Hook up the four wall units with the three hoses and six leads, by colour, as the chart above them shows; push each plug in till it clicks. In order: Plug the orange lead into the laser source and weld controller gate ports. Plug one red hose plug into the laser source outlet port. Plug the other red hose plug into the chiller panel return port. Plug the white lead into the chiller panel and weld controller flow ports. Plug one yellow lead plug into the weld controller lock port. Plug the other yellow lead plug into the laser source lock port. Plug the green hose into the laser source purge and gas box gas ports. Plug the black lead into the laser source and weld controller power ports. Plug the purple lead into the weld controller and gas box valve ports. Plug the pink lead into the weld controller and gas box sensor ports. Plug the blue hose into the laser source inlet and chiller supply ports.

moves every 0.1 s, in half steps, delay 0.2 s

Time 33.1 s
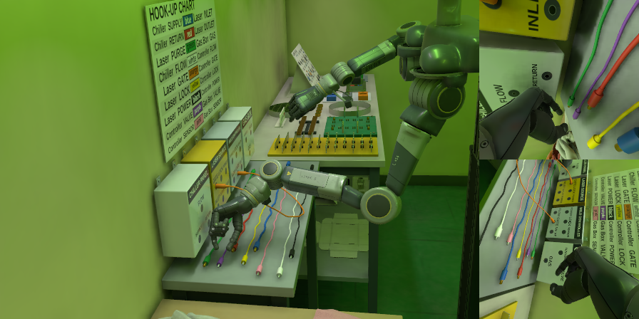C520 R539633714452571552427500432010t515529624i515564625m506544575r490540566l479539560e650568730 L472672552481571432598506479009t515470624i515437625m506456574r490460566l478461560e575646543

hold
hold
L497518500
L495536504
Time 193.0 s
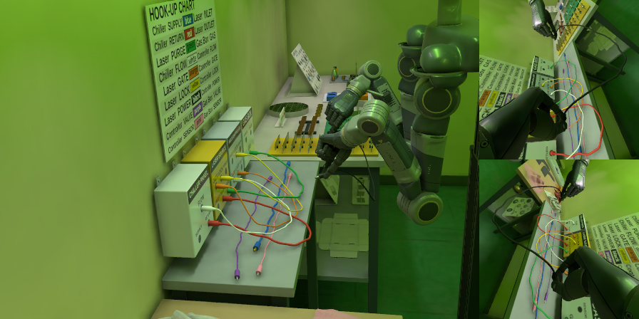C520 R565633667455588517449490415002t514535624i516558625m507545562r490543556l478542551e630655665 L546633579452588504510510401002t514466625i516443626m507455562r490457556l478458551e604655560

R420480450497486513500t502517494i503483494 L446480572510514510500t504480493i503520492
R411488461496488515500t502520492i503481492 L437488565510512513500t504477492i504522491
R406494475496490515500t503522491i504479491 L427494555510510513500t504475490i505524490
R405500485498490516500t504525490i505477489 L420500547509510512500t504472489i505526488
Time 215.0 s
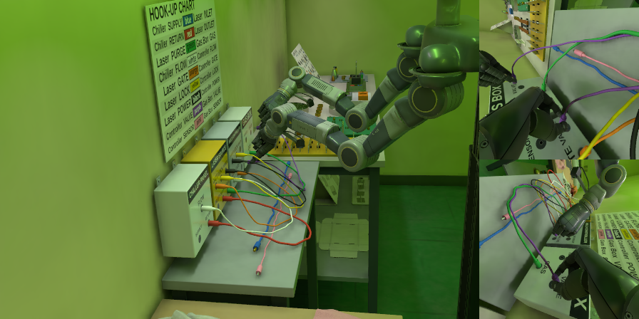C520 R508643724434573517476500403002t513535624i517558626m507545562r490543555l478542551e598633699 L498660678429571500475475406002t515466624i516443625m506455563r490457556l478458551e573630597

R494510498 L494510495
R498502499
hold
hold
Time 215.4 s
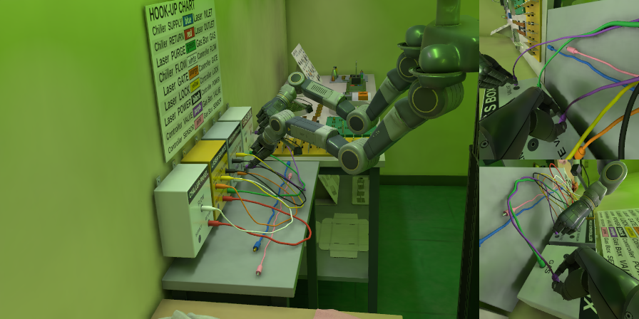C520 R506647724433572518474500404002t513535624i517558626m507545562r490543555l478542551e599634697 L496663677428570503473475407002t514466624i516443625m506455563r490457556l478458551e573632596

Rt504512496i501489496
hold
hold
R502496494
hold
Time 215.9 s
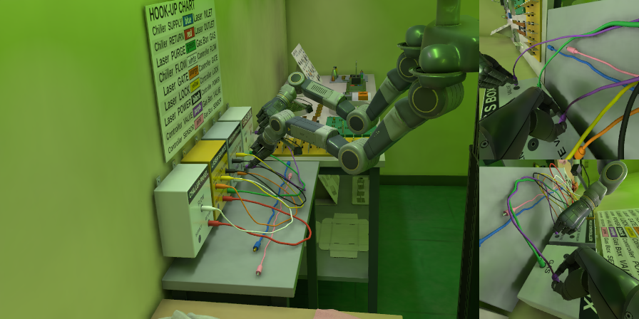C520 R506646724433572518474500404002t514535624i516558626m507545562r490543555l478542551e599634697 L496663677428570503473475407002t514466624i516443625m506455563r490457556l478458551e573632595

L504496498
hold
Rt501512496
L500500497
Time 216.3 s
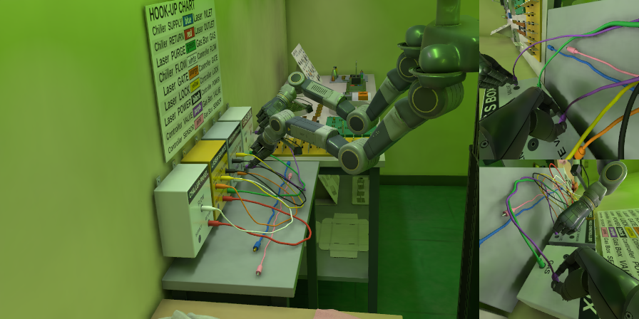C520 R506646724433572518474500404002t515535624i516558626m507545562r490543555l478542551e599634697 L496663677428570503473475407002t514466624i516443625m506455563r490457556l478458551e573632596

R498498499 L498500496t501490497
R496496499 L496498492
Rt501511497i501490497 L498498493i502509497
hold
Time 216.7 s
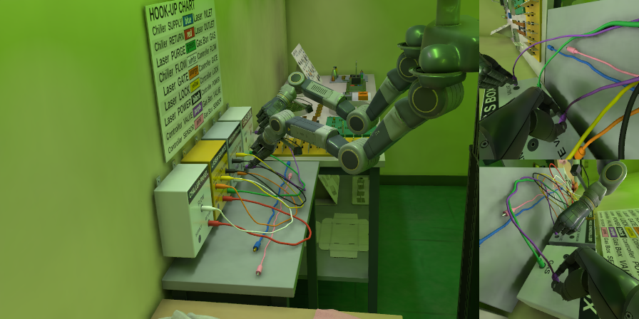C520 R506646724433572518474500404002t514535624i516558626m507545562r490543555l478542551e599634697 L496663677428570503473475407002t514466624i516443625m506455563r490457556l478458551e573631596

Lt501491497
Li501509497
hold
R501500498
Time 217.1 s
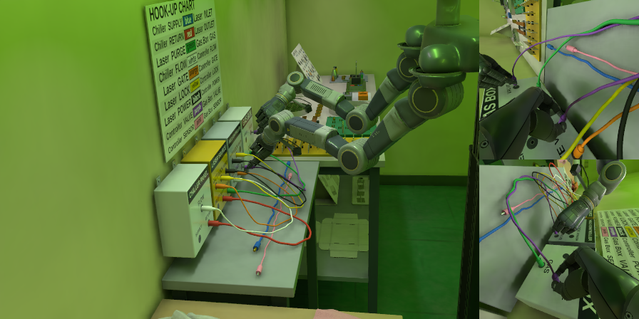C520 R505646724433572518474500404002t514535624i516558626m507545562r490543555l478542551e599634697 L495663677428570503473475407002t513466624i517443625m506455563r490457556l478458551e573632595

R498500499 L500500497
R496498499 L497500498
R494498498 L494498498
R493498499 L493498499
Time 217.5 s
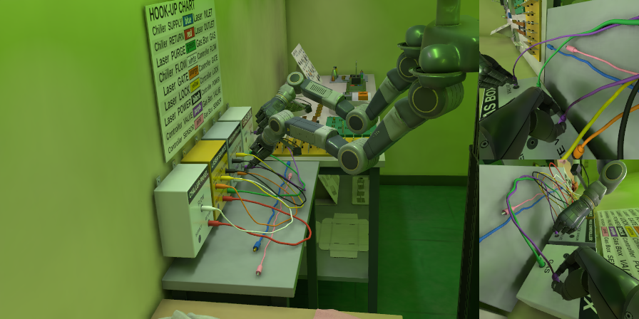C520 R505646724433572518474500404002t514535624i516558626m507545562r490543555l478542551e598634697 L495664677428570503473475407002t513466624i516443625m506455563r490457556l478458551e573631595

R493498499 L493500499
R494498501t501512496i502487495 L494500498t501490497
Rt501514495i503485494 Lt501488497i501511496
Rt501517494i503484494 Lt502485496i502514495
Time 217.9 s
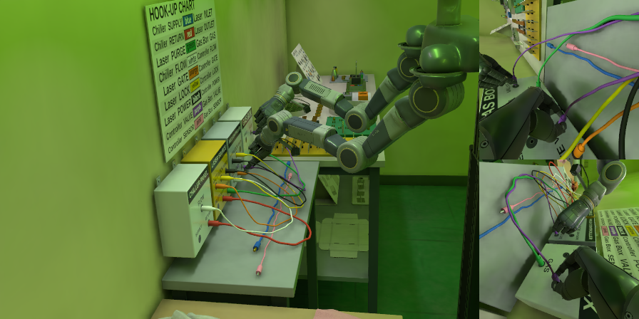C520 R504646724434572518474500404002t514535624i516558626m507545562r490543555l478542551e597633698 L494664677428570503473475407002t514466624i517443625m506455563r490457556l478458551e572630596

Rt501519493i503483493 Lt502483495i502516494
Rt502522492i503481492 L497498498t502481493i503517493
Rt503526489i504476489m500500501r500500501 L496498499t503476490i505523489
R493500499t504535483i505468482 L492498501t505466483i507532482
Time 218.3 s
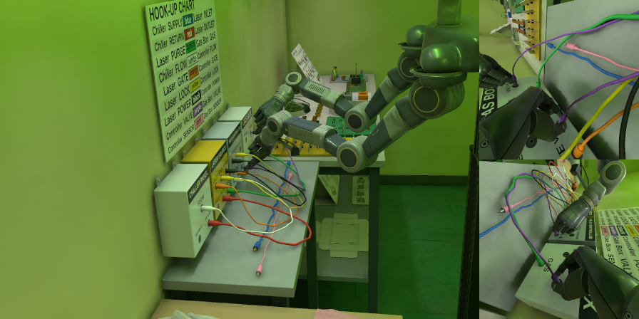C520 R504646725434572518474500404002t514535624i517557625m507545562r490543555l478542551e597633698 L494664677428570503473475407001t514466624i516443625m506455563r490457556l478458551e572630596

R488500499t505536482i505466481 L488498503t505466483i507533481
R486500499i506466480 L484498501t504465483i507533481
R483500502t506536481 L483500499
R480502502 L480500500
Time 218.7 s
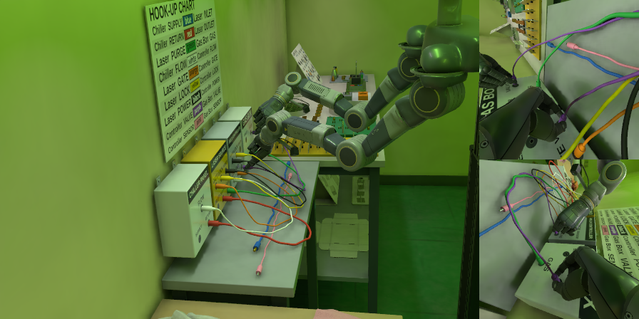C520 R503646725434573518474500404000t513536624i517557625m507545563r490543556l478542551e597632698 L493664677428570503473475407000t514465624i516443625m506455563r490457556l478458551e571629597

R480502502 L476500499
R476502504 L473502499
R475504506 L471502498
R478504506 L470504497t505465482
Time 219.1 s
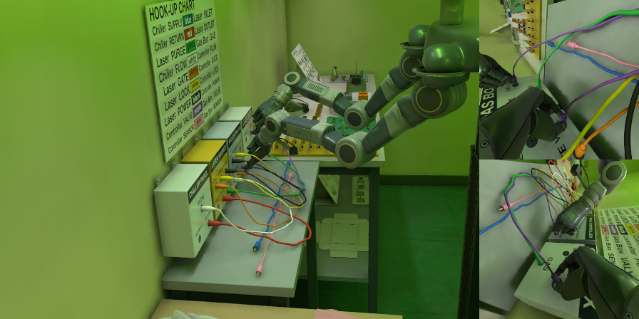C520 R502646725434573518474500403000t514536624i517557625m507545563r490543556l478542551e596631699 L492664678429570503472475407000t515465624i516443625m506455563r490457556l478458551e570627597

R477504507 L471504495
R474506508 L468504495
R472506506 L466504494
R472506506 L466506494
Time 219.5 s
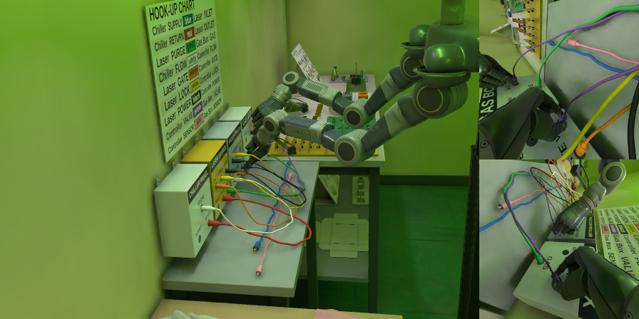C520 R501646725434573518474500403000t515537624i517558625m507545563r490543556l478542551e594629699 L491663678429570503472476407000t516464624i517443625m506455563r490457556l478458551e569626598

hold
hold
R479506504 L479508494
R486504502t503527488i504472486 L486508495t500475489i505527487
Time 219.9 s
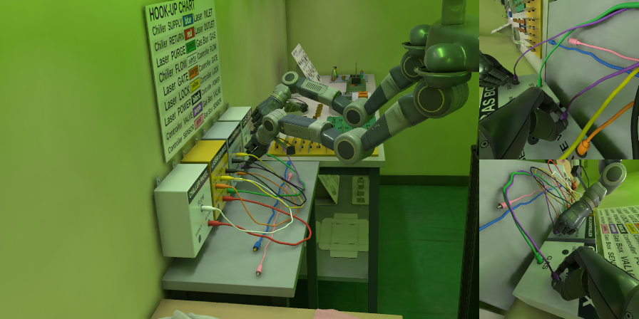C520 R501646725434573518474500403000t516537623i517558625m507545563r490543556l478542551e594629699 L491663678429570503472476407000t519463623i516443625m506455563r490457556l478458551e568625598

R493504499t501510497i501490497 L494508495t500491497i502510497
R495502496t500499500i500501500 L500506497t500501500i500499500
R495502496t500499500i500502500 L498506496t500502500i500498500
R498500496t500498500i500504500 L501504496t500503500i499497500
